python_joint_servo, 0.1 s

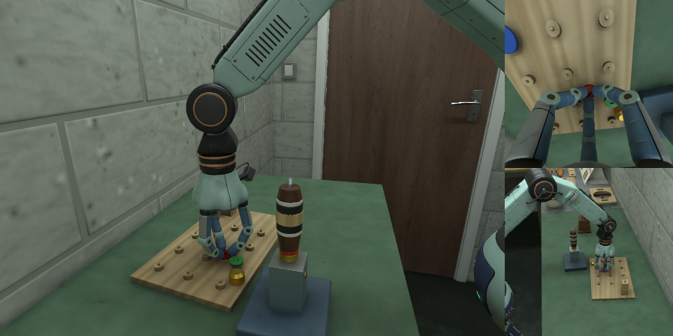R joints -31 39 91 -5 44 -118, 456 280 889, -1 -1 -100, -89 47 0, 10, tips 0 -11 146, 13 7 146, -11 6 146. Torso joints 285. Base. Camera 133 633 1190, 56 -77 -30, -82 -58 -2
arm.servo_j([-0.535, 0.685, 1.596, -0.096, 0.761, -2.056])
arm.gripper.move(0.010)
arm.move_thumb(0.000, -0.011, 0.146)
arm.move_index(0.013, 0.007, 0.146)
arm.move_middle(-0.011, 0.006, 0.146)
torso.move(0.285)
base.move(0.000, 0.000, 0.000)

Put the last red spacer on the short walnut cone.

arm.servo_j([-0.534, 0.687, 1.595, -0.096, 0.762, -2.056])
arm.gripper.move(0.000)
arm.move_thumb(0.000, -0.003, 0.142)
arm.move_index(0.002, 0.001, 0.140)
arm.move_middle(-0.001, 0.001, 0.140)
